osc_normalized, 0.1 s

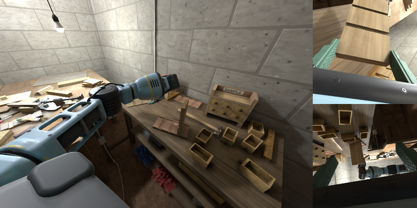R 471 -378 1098, 6 73 -68, -100 9 0, 110. L 676 389 988, 13 76 -63, 59 45 66, 93. Base. Head 31 35. Camera 189 46 1330, 71 42 -57, 51 -86 0

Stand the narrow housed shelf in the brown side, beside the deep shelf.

[0.000, 0.000, 0.000, 0.000, 0.000, 0.000, -1.00, -0.003, -0.021, 0.040, -0.031, -0.071, 0.074, -0.50, 0.000, 0.000, 0.000, 0.000, 0.000]
